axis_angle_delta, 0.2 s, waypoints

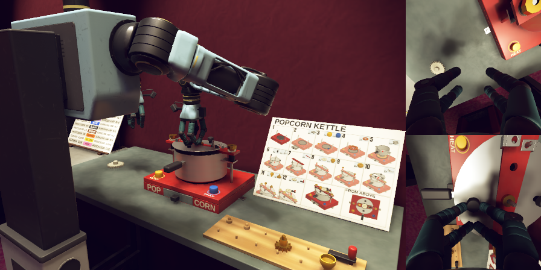R 396 -84 1024, 2 -1 -100, 100 1 2, 17, tips 19 -16 131, 19 17 131, -19 7 128, -19 -6 128. L 406 217 1052, 0 1 -100, -50 -86 -1, 41, tips 18 28 131, 19 -29 131, -19 -28 131, -19 28 131. Base. Camera -400 -687 1301, 79 56 -25, 57 -82 -1

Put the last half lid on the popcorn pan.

right position: 0.0 -0.1 -0.2; rotation: -0.80 -0.61 -0.01 0.5; gripper: 0.2; thumb: 0.0 0.9 -0.3; index: 0.0 -1.6 -0.6; middle: 0.0 -0.3 -0.1; ring: 0.0 0.3 -0.1
left position: 0.0 0.0 0.0; rotation: 0.98 -0.19 0.03 0.1; gripper: 4.0; thumb: 0.0 0.0 0.0; middle: 0.0 0.0 0.0; ring: 0.0 0.0 0.0
base: 0.0 0.0 0.0
